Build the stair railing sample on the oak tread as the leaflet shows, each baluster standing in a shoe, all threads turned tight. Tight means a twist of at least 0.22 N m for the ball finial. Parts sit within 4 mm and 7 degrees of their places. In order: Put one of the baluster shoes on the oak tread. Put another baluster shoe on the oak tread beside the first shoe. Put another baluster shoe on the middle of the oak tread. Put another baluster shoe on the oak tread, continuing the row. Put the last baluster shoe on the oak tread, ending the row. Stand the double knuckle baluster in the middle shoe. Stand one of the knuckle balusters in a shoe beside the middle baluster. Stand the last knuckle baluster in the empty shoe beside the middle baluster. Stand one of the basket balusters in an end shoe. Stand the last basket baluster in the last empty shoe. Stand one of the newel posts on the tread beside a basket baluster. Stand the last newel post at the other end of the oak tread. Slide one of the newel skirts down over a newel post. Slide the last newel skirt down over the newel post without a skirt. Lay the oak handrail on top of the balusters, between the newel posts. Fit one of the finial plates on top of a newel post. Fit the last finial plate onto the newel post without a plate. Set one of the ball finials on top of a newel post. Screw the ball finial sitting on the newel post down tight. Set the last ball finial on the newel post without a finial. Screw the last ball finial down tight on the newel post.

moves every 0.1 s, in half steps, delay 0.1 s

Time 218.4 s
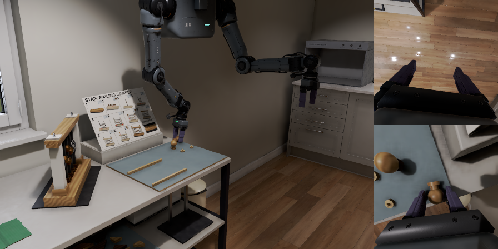C518 R487670710484598488441500581050e458560657 L654597640500600500575500566094e584553696

hold
R502500499
hold
hold
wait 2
R500476500
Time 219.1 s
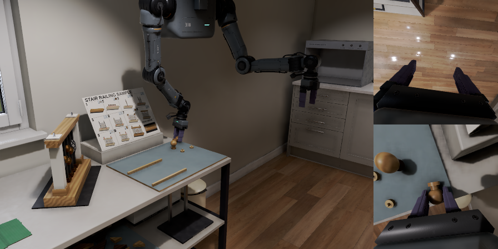C518 R487670710483598487441500581036e459560658 L654597640500600500575500566094e584553696

R498448499
R487424491502506499500
R473412484501514498500
R453428473501524498500
R439450466501532498500
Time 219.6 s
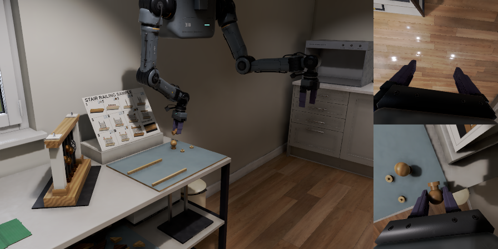C518 R485655709484598490445500584036e451561646 L654597640500600500575500566094e584553696

R434462462503536495500
R433464460503538495500
R435464457503538495500
R435464459503538495500
R435464457501538496500
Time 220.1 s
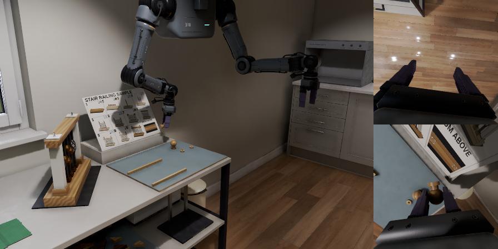C518 R468643699486599498476499597036e435557628 L654597640500600500575500566094e584553696

R436464455500538494500
R438464452500538494500
R439466450498536494500e465464445
R439466450498536494500e460460453
R441466449498538492500e435446468
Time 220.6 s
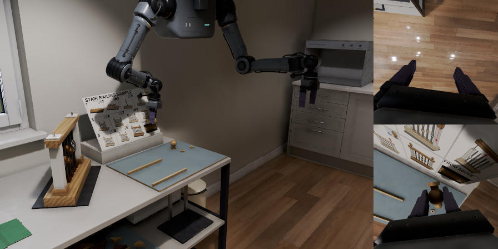C518 R451633686491600503512498599036e423548612 L654597640500600500575500566094e584553696

R438466446496538493500e428434472
R439466442496536493500e439430466
R442468439494536493500e440426468
R442468439494536493500e441420474
R442466439492536494500e452420469
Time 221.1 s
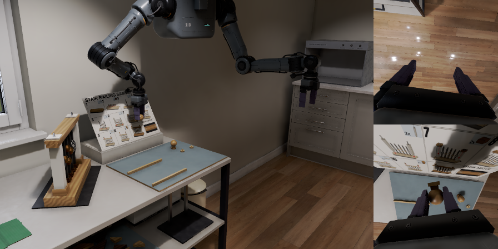C518 R434623670499600501546499589036e406530603 L654597640500600500575500566094e584553696

R445466434492536492500e469426469
R447468431490536492500
R446470428488534495500
R447470425488534495500
R449470425486534493500
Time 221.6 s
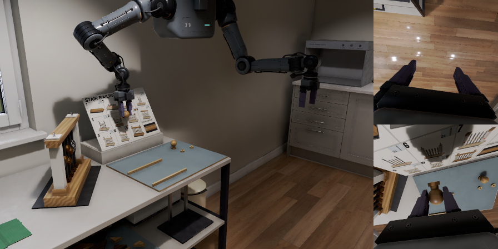C518 R417613650504600491575503566036e396505593 L654597640500600500575500566094e584553696

R451470424484534494500
R452472422484534496500
R451472418482534496500
R453472417481532497500
R455474417479532497500
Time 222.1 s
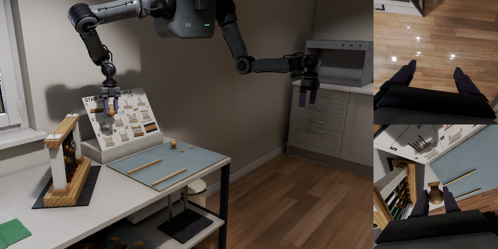C518 R405606631503597477592506540036e394493590 L654597640500600500575500566094e584553696

R458476414479532497500
R460476413479530499500
R460476411477528500500
R462476411475528500500
R464476412473528501500
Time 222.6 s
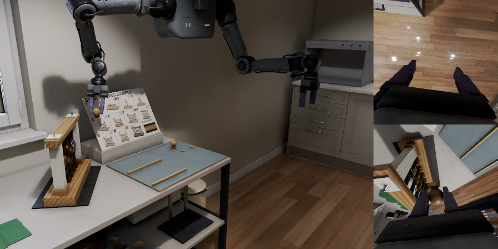C518 R393599607495590457599510510036e395482587 L654597640500600500575500566094e584553696

R466478412474528503500
R468480411474528503500
R470480411472528503500
R471480413472526505500
R474480412472524505500
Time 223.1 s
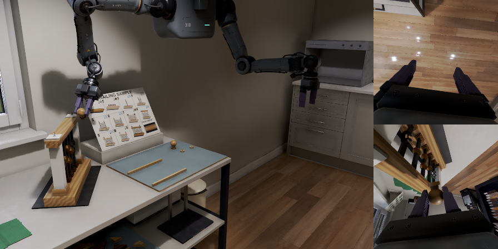C518 R383593580478575438597510478036e396476585 L654597640500600500575500566094e584553696

R474482412473524507500
R477482413473524507500
R479482413471524508500
R481484414471524508500
R482484416471524508500
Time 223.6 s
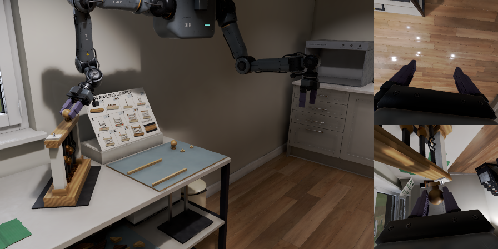C518 R376588556458555428589507454036e397476584 L654597640500600500575500566094e584553696

R482484416471524508500
R483488422473522509500
R490506449483514507500
R496524476492506502500
R498524492496502501500
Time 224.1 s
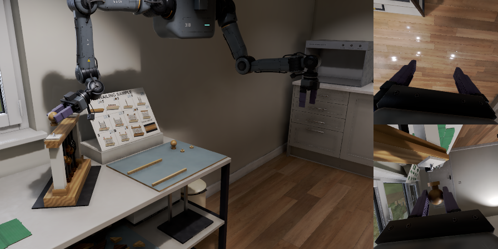C518 R372586537442535426579501439036e397479584 L654597640500600500575500566094e584553696

R499512498
R500504500
hold
hold
R501510502501502498500
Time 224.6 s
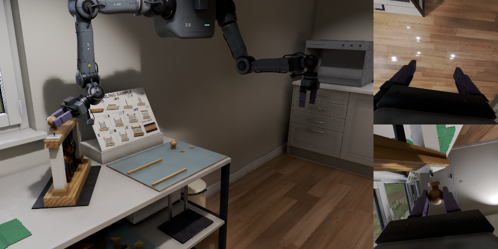C518 R372589536442534426578500438036e398483583 L654597640500600500575500566094e584553696

R499516502
R499516502501500498500
R501512502
R500510500
R500512500
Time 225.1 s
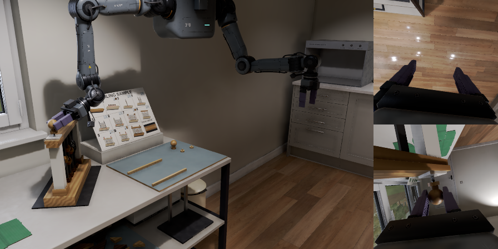C518 R372592537442536427578499437036e398485583 L654597640500600500575500566094e584553696

hold
R500502500
hold
hold
R500506500
R500510500500500500512
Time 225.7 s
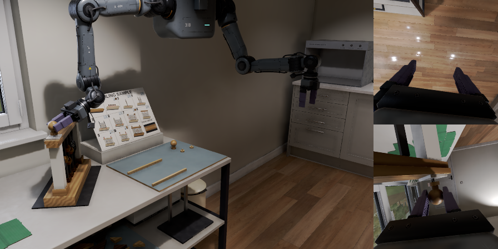C518 R371594537442536427578499437036e398486583 L654597640500600500575500566094e584553696

hold
hold
hold
R500502500502500499500
R500500500512500491500
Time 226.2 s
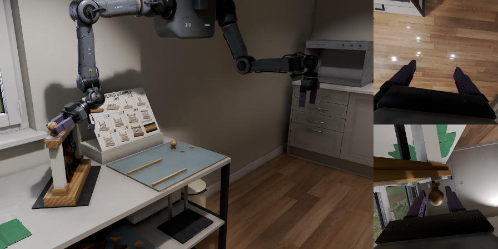C518 R371595537442536427578500438048e399487583 L654597640500600500575500566094e584553696

R502500499522500482500
R499500498527500478500
R501502502529500478500e487438514
R501500504529500478500
R501500502527500478500
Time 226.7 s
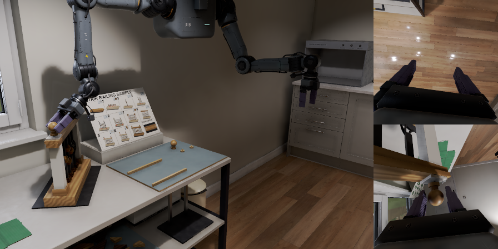C518 R372595537450560437578499438048e397475584 L654597640500600500575500566094e584552696

R501502502527500478500
R501500502529500478500
R501500502529500478500
R501500502527500478500
R502500501527500478500
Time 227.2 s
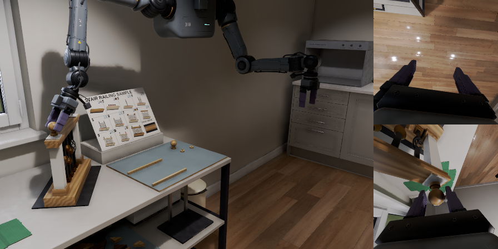C518 R372596538467585458578500438048e395463588 L654597640500600500575500566094e584552696

R502500499529500478500
R502500499529500478500
R502502501527500478500
R503502503527500478500
R501500504527500478500
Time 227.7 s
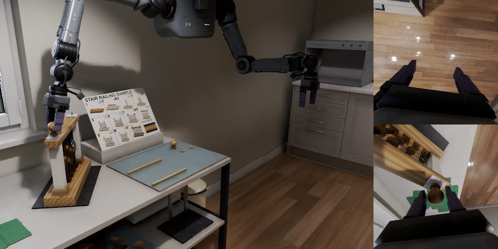C518 R372596538484597480578500437048e395463588 L654597640500600500575500566094e584552696

R501498502527500478500
R501500502528500480500
R502500501517500487500
hold
hold
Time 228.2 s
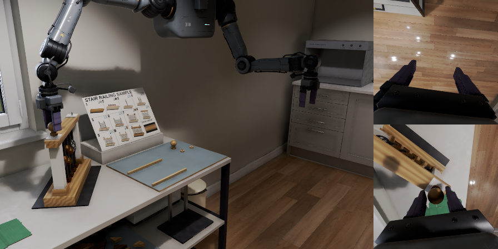C518 R373596538500600500578500437048e396469585 L654597640500600500575500566094e584552696

hold
R499500498500500500496
R499500496
hold
hold
hold
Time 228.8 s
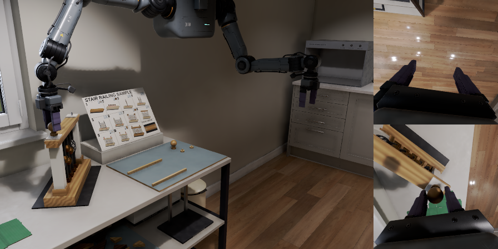C518 R373596538501600500578500437044e397469585 L654597640500600500575500566094e584552696

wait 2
R500500500500456500500
R500500500500412500500
R498500501500396500500
R500500500500394500500
R500500500500394500500
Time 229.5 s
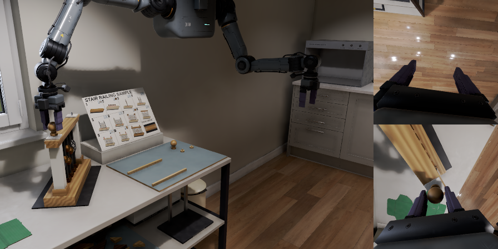C518 R372596538500600501599500485044e397469584 L654597640500600500575500566094e584552696

R500500500500396500500
R500500500500396500500
R500500500499394498500
R500500500499396498500
R499500498498396501500
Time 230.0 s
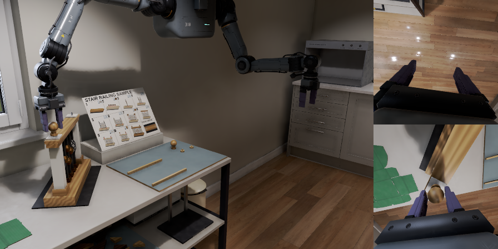C518 R372596538500600501565499576044e399468582 L654597640500600500575500566094e584552696

R500500500498394501500
R500500500500394500500
R500498500500396500500
R500498500500396500500
R500500500500394500500e515498486
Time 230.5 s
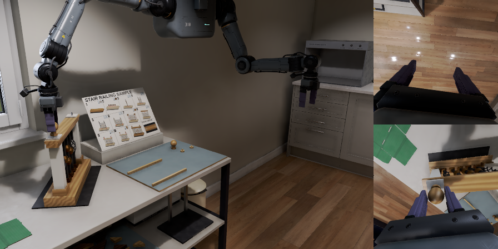C518 R372596538500600500472500596044e401467581 L654597640500600500575500566094e584552697

R500502500500394500500
R500500500500396500500
R499498498499396498500
R500500500499394498500
R500500500500394500500
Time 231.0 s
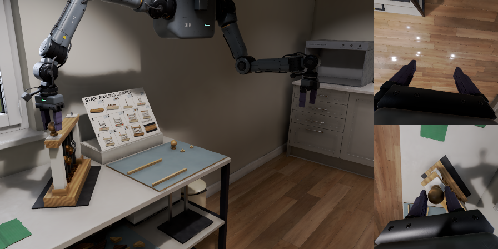C518 R372596538500600500404500528044e405466577 L654597640500600500575500566094e585553696

R500500500500396500500
R500500500500396500500
R498500501500396500500
R500500500499396498500
R500500500499396498500
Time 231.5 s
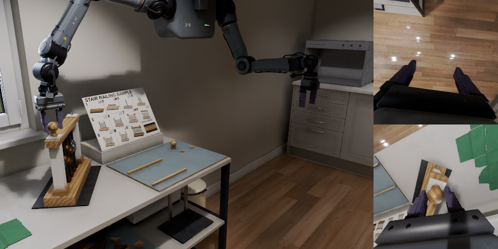C518 R372596538500600501432500427044e410466573 L654597640500600500575500566094e585553696

R500500500500394500500
R499500498500394500500e512504491
R500500500500396500500e501502498
R500500500499396498500
R500500500499396498500
